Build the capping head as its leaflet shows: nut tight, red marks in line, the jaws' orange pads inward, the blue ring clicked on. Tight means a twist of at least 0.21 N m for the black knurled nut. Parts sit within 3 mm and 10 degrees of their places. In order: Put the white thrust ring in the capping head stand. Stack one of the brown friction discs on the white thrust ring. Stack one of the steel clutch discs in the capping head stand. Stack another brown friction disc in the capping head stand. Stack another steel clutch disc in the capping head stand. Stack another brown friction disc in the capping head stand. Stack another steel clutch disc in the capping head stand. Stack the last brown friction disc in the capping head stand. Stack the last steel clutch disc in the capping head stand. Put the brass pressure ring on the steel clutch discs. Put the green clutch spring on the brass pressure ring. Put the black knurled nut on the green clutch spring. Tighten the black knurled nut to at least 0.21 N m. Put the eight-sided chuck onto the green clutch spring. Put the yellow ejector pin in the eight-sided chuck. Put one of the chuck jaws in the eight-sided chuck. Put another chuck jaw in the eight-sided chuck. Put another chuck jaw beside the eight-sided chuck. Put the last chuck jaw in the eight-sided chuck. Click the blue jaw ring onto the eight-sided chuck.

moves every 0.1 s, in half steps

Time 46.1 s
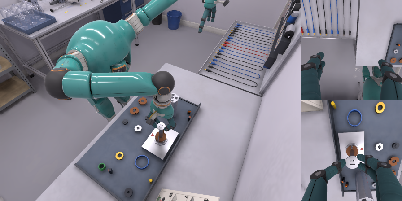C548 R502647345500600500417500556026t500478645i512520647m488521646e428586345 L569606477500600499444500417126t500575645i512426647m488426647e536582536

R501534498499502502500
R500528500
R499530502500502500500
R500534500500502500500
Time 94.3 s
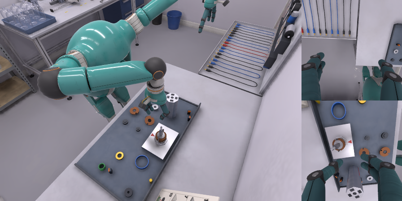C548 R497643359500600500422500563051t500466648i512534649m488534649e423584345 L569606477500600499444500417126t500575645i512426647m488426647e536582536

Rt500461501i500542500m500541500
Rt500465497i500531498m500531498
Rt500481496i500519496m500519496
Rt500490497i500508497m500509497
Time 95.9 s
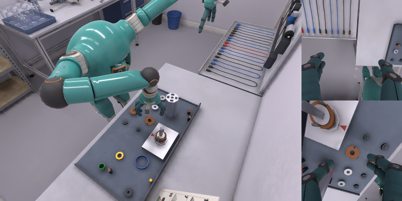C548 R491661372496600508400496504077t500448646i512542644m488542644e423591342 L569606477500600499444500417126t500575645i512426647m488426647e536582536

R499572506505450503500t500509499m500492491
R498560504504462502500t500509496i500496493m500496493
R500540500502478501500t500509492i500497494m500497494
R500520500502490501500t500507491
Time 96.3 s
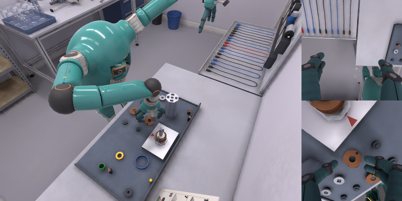C548 R490673373493599509402495480058t500460640i512534635m488535635e427597340 L569606477500600499444500417126t500575645i512426647m488426647e536582536

R500506500t500505493
Rt500503495
Rt500502497m500499500
Rt500501502i500498499m500497499
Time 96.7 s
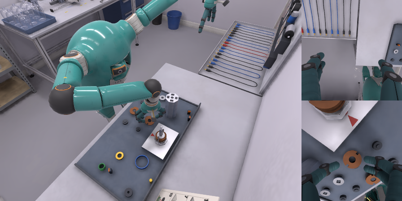C548 R490673373493599509402495479053t500464634i512534633m488534633e427598340 L569606477500600499444500417126t500575645i512426647m488426647e536582536

Rt500499501i500501500m500499500
Rt500501500i500499500
Rt500501496i500501500m500501500
Rt500501497m500501500
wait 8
R500506500
R499512502500498500500
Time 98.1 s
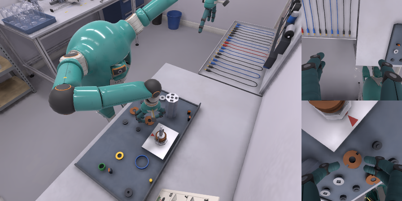C548 R490673373493599509402495479052t500465632i512534633m488534633e427598340 L569606477500600499444500417126t500575645i512426647m488426647e536582536

R497520501
R497524501
R499520502
R499514502
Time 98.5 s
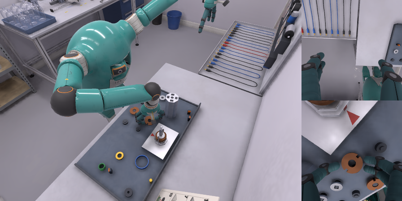C548 R490678373492599509403495478052t500465632i512534633m488534633e427600340 L569606477500600499444500417126t500575645i512426647m488426647e536582536

R500506500
hold
hold
Rt500505498i500495498m500495498
hold
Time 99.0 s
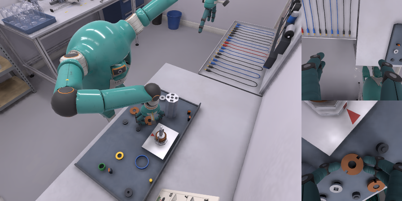C548 R490679373493599509402495478047t500467631i512532632m488532632e427600340 L569606477500600499444500417126t500575645i512426647m488426647e536582536

Rt500504498i500495498m500496498
Ri500497499m500497499
Rt500497501i500499499m500498499
Rt500499501i500498499m500497499
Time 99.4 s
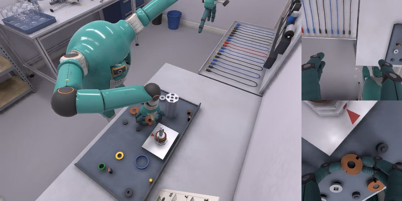C548 R490678373493599509402495478044t500468630i512529631m488529631e427600340 L568606477500600499444500417126t500575645i512426647m488426647e536582536

Rt500502501i500496499m500496499
Rt500505499i500495499m500495499
Rt500505498m500496499
Rt500503497
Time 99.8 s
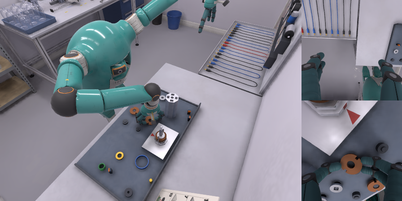C548 R490678373493599509402495478041t500469631i512527630m488526630e427600340 L569606477500600499444500417126t500575645i512426647m488426647e536582536

Rt500504497
hold
hold
Rt500502499i500498499m500498499
Rt500500501i500499500m500499500
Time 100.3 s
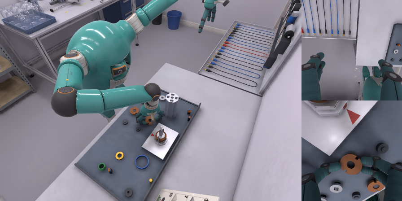C548 R490678373493599509402495478041t500468630i512526630m488526630e427600340 L569606477500600499444500417126t500575645i512426647m488426647e536582536

Rt500498500i500502500m500502500
Rt500497500i500503500m500503500
Rt500497500i500504500m500504500
Rt500499500m500504500
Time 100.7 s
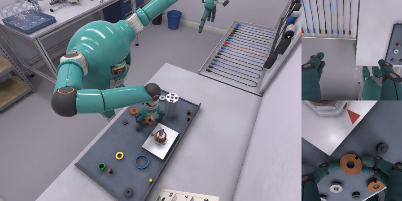C548 R490678373493599509402495478047t500465630i512529630m488529630e427600340 L569606477500600499444500417126t500575645i512426647m488426647e536582536

R500500500499500502500i500503500
R500500500498500504500t500501499
R503502499499498506500
R503502499498498508500t500501500
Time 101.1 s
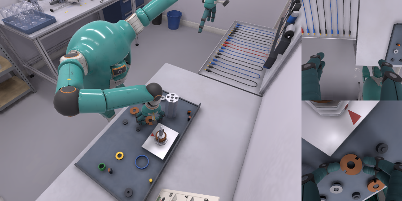C548 R490679373489599508403491478048t500466629i512532630m488531630e429600340 L568606477500600499444500417126t500575645i512426647m488426647e536582536

R502502501497500510500t500501500
R502500501498500508500
R502500501498498508500i500500501
R502500501498498508500
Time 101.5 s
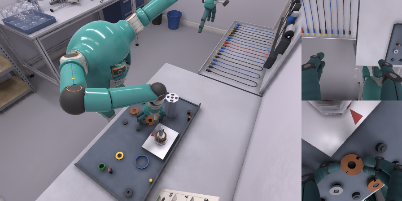C548 R490679373483598507404485477048t500467629i512532630m488531630e433600342 L568606477500600499444500417126t500575645i512426647m488426647e536582536

R500500500499500506500
R500502500
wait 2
Rt500504500i500496499m500496500
Rm500495500
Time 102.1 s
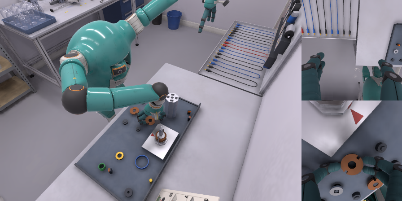C548 R490679373481598506404483477045t500468629i512530630m488530630e435601342 L569606477500600499444500417126t500575645i512426647m488426647e536582536

Ri500495500
Rt500502500i500500501m500500501
Rt500504500i500499500m500499500
Rt500506499i500497499m500497499
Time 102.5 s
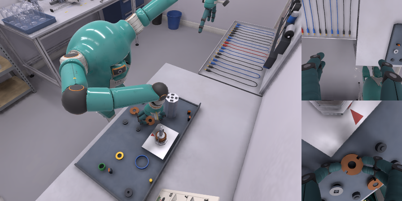C548 R490679373481598506404483477043t500469630i512529631m488529631e435601342 L569606477500600499444500417126t500575645i512426647m488426647e536582536

Rt500507498i500496498m500495498
Rt500506498
Rt500506498i500496498
Ri500496499
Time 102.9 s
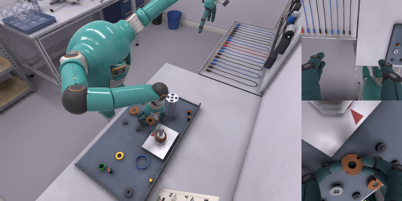C548 R490679373481598506404483477041t500470629i512528630m488529630e435601342 L569606477500600499444500417126t500575645i512426647m488426647e536582536

hold
R500500500
R500496500
R498490499
R500486500
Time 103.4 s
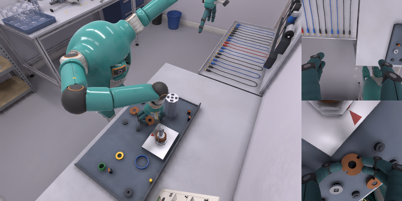C548 R490677373481598506404483478041t500471629i512528630m488529630e434600342 L569606477500600499444500417126t500575645i512426647m488426647e536582536

R500484500
R502484501
R502486501
hold
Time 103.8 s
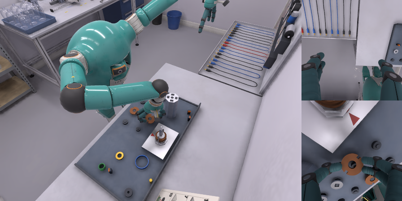C548 R490674373481598506404483477041t500471629i512528630m488529630e434599343 L569606477500600499444500417126t500575645i512426647m488426647e536582536

hold
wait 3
R500490500
R500476500
R500454500496500498500e490470506
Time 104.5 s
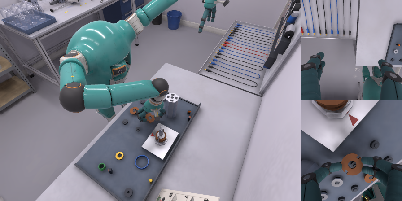C548 R490672373481598506404483477041t500471629i512528630m488529630e433598343 L569606477500600499444500417126t500575645i512426647m488426647e536582536

R498436499494502495500
R502420492487502491500
R507414483483502489500
R516420465481504488500
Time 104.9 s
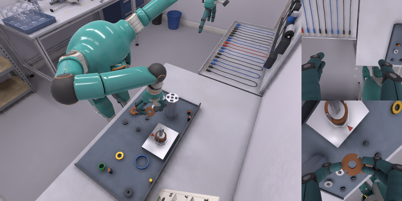C548 R491655371487599498403487480041t500471629i512528630m488529630e429589344 L568606477500600499444500417126t500575645i512426647m488426647e536582536

R521436446481504485500
R528458429479504484500
R534476423480504487500e495488504
R533490425483502489500
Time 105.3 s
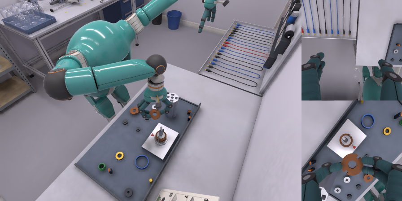C548 R497645356497599484401495485041t500471629i512528630m488529630e427586345 L568606477500600499444500417126t500575645i512426647m488426647e536582536

R530498434485502490500
R519502451489502494500
R513500471495500497500
R506500488
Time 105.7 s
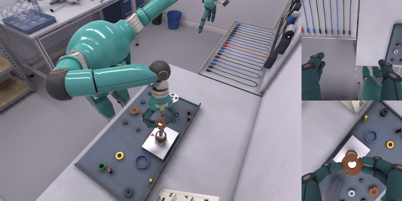C548 R502645345502597477401498486041t500471629i512528630m488529630e427586345 L569606477500600499444500417126t500575645i512426647m488426647e536582536

R501500498498500499500
hold
hold
hold
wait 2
